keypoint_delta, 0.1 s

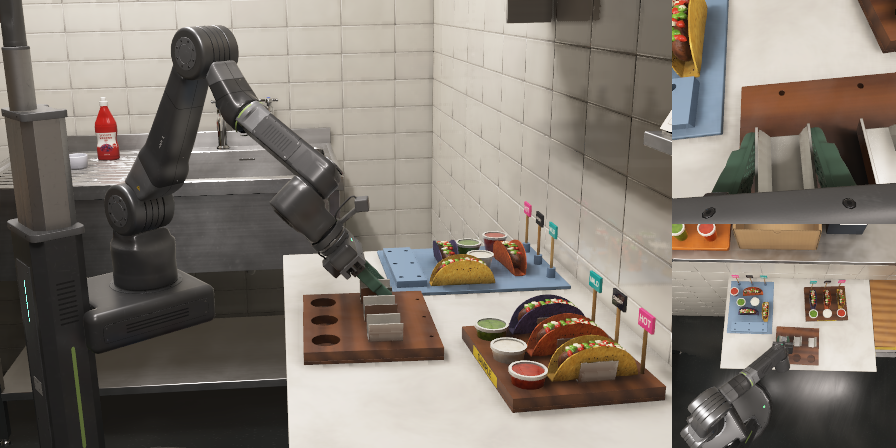R 74 515 1399, 68 73 3, 4 1 -100, 44. Base. Camera 561, -1 27 96, 100 2 0

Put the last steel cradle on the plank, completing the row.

R500501500498499518500499482 B500500500
